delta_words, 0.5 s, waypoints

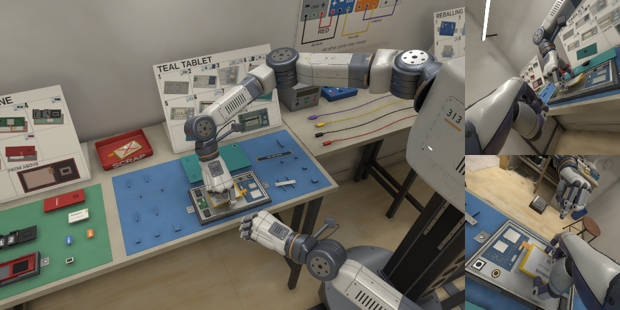R -19 751 610, 8 99 11, 39 7 -92, 33, tips 16 14 111, 15 80 111, 6 45 63, -10 43 56, -22 42 51. L 40 719 472, -53 76 37, 62 65 -44, 0, tips 21 -44 80, 17 -48 125, 6 -43 74, -10 -41 66, -22 -39 60. Base. Camera 772, 0 69 72, 100 0 0

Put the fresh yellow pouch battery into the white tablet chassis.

R left 2 down 4 tipnear 1 tipleft 2 close 15t500505498i501495499m500500500r500500500l501499500 L right 1 away 1 tipaway 0t500500499i500500500m500500500r500500500l500500500 B501500500
